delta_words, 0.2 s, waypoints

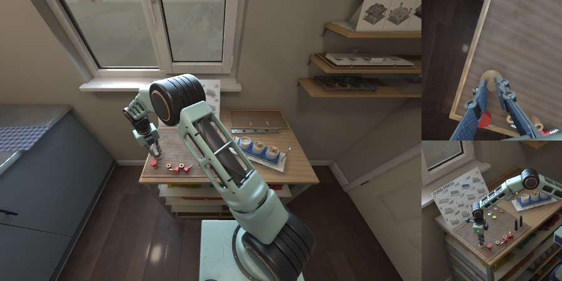R -300 634 456, 1 100 1, 81 -1 58, 19. Base. Camera 1561, 0 76 65, 100 0 0

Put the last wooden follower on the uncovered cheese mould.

R right 20 up 29 away 2 tipaway 0 close 8 B500500500
